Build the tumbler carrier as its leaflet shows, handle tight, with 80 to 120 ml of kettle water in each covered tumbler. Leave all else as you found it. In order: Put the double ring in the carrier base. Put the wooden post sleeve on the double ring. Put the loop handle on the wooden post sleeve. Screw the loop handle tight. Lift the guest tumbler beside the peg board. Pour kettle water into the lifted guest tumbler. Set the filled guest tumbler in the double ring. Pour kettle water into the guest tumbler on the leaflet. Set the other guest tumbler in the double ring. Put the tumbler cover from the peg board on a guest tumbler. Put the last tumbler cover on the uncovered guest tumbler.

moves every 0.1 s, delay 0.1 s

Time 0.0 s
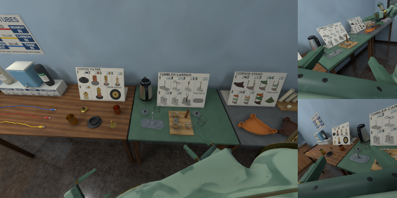C549 R557660317439508579579519559110e576608222 L450666272576506565558541429110e437615190

hold
R500501500 L500501500
R500505500e502504500 L500505500e495504498
R500510500e504510500 L500510500e492509497
R500515500e504515499 L500515500e492515496
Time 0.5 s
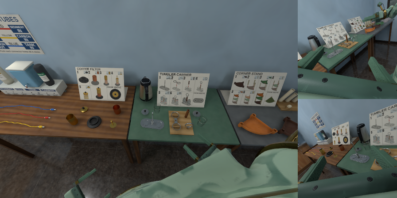C549 R557660318439508579579519559110e576607223 L450666272576507565558541429110e436614190

R500519500e503519500 L500519500e493518498
R500524500e502521502 L500523500e494520501
R500526500e502522504 L500526500e495521503
R500523500e502521502 L500523500e496520501
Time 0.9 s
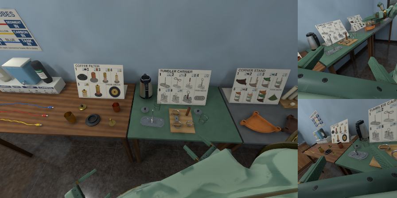C549 R557661317439508579579519559110e577608223 L451667272576506565558541429110e433615189

R500520500e501519500 L500520500e496519499
R500520499e501519500 L500520499e497519499
R500521499e501520501 L499521500e497520500
R500520500e501520500 L500520500e497520499
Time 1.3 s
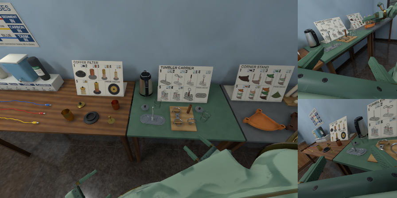C549 R557662317439508579579519559110e578607223 L451668271576506565558541429110e432614189

R500520501e501520500 L500520500e497520499
R500521500e501520501 L500521500e498520500
R500520500e501519500 L500520500e498520500
R500520500e501519500 L500520500e497520499
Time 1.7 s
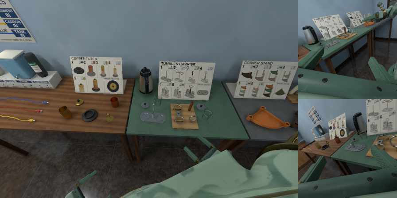C549 R558662316439508579579519559110e579606223 L451668270576506565558541429110e431613188

R500521500e501520500 L500521500e497520500
R501521500e500520500 L500521500e498520500
R501520500e500520500 L500520500e498520500
R500520500e500519500 L500519500e498520499
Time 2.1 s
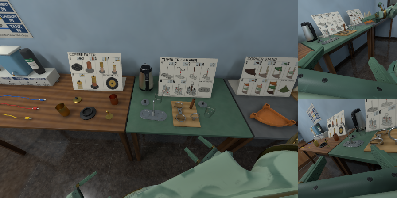C549 R558662315439508579579519559110e580606222 L452668269575506565558541429110e431613187

R500520500e501519500 L500520500e497520499
R500521500e501520500 L500521500e497520500
R500522500e500520501 L500521500e497520500
R500521500e500519501 L500521500e497520500
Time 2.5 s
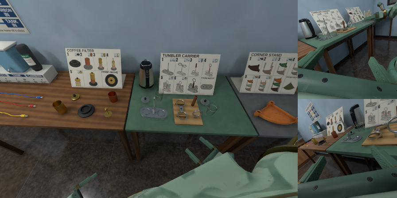C549 R559662313439508579579519559110e581605221 L452668268575507565558541429110e430612185

R500518500e501518499 L500518500e497519498
R500513500e501516496 L500513500e496518495
R500508500e501510497 L500508500e496511496
hold
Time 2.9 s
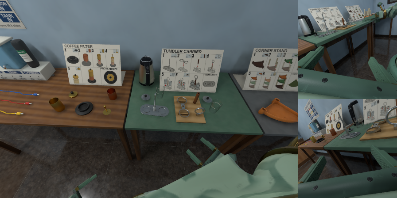C549 R560660312439508579579519559110e582604219 L453666266576507565558541429110e429611182

hold
hold
L500501500
hold
R499500499499501499460
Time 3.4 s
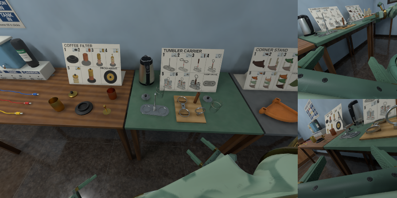C549 R560660312439508579579519559110e582605218 L453666266575506565558541429110e429612182

R497499499497505496460
R495497500493511493460
R492494506489516490477
R491490516488519487500
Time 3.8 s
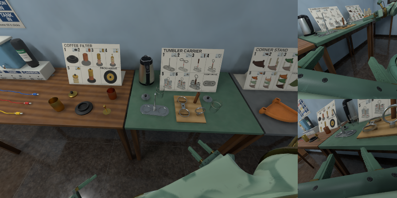C549 R558659312449518584586516549052e578603213 L453666266575506565558541429110e429612182

R494488532490516490500
R497487546493511494500
R498489554495509496500
R499491555495508497500e568501571
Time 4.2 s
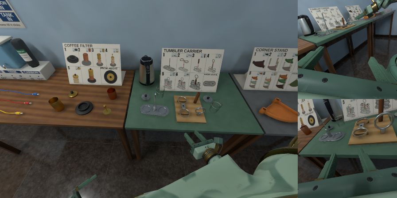C549 R555654328471535589596510528051e581602213 L453666266575506565558541429110e429612182

R502494553492509496500e551499577
R504498552489511494500e528500574
R505499550488513493500e507504565
R505500546488514494500
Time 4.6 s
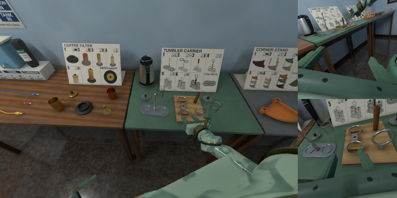C549 R556651351487546588599506512051e602602244 L453666266575507565558541429110e429612182

R504500535490511495500
R503500523493507497500
R502499511
hold
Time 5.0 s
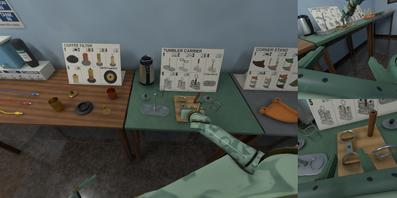C549 R557652365502557582600500497051e598605262 L453666266575507565558540429110e429612182

hold
hold
R500506504500501500500
R501512510
R501518516500501500500
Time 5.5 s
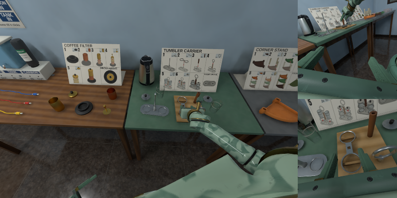C549 R557653366503557582600500497051e597606264 L453666266575507565558541429110e429612182

R502522521500501499500
R502520521500501500500
R501516519500501500500
R501512515
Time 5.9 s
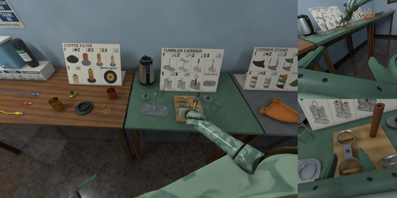C549 R558661374504557582600500495051e591608270 L453666266575507565558540429110e429612182

R500508511
R501504505
hold
hold
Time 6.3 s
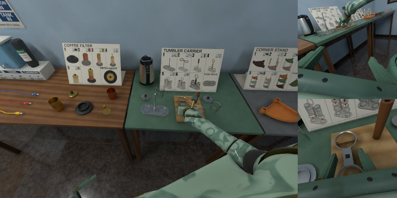C549 R558665379505557582600500495051e588608275 L453666266575507565558540429110e429612182

R500499500
R500499500500500500460
R500499500500500500460
R500500500500500500465
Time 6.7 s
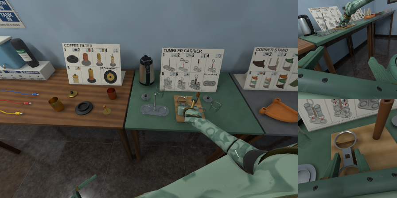C549 R559665379505557582600500495022e588608275 L453666266575507565558541429110e429612182

hold
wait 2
R500492500
R498482499500499500500
R491472493500497500500
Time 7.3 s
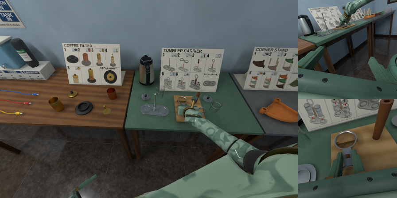C549 R558664379505557582600500495022e589608275 L453666266575507565558540429110e429612182

R482467485500494500500
R473468476500490500500
R466472471501486500500e516493489
R462476468501483500500e516492491
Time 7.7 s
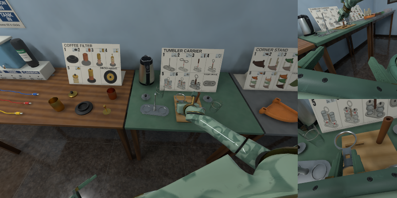C549 R551651373497558582600500504022e596605272 L453666266576506565558540429110e429612182

R460479466500481501500e517490495
R460481466500480501500
R459483465500479500500
R459485463500479500500
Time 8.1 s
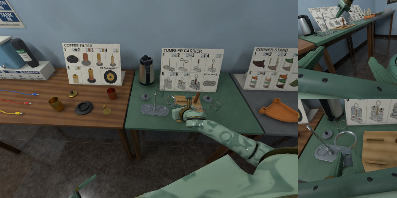C549 R537643360479558579596500526022e602601270 L453666266575506565558541429110e429612182

R458486463500479500500
R457488463500479501500e503495509
R457491464500480501500e498499509
R459494465500482500500e494501509
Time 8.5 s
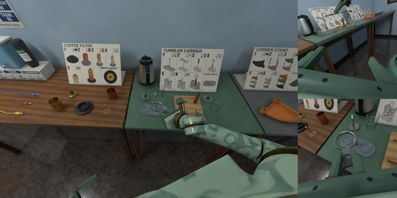C549 R517636343453558567582499557022e606597273 L453666266575506565558541429110e429612182

R463496468500484500500e492503509
R472498476500487501500e492504507
R481500484500492501500e494503505
R490499492500496500500e496501503
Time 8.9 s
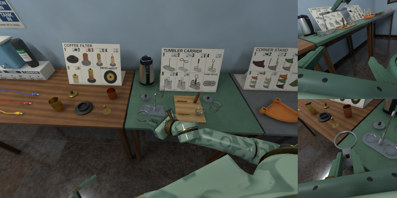C549 R501635330439558555567500575022e603599276 L453666266575506565558541429110e429612182

hold
hold
R500500500
hold
B502495499
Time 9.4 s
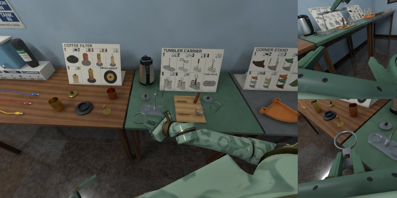C549 R499635328437558552564500577022e602599277 L453666266575507565558541429110e429612182

B505486496
B508476493
B510466490
B513457488
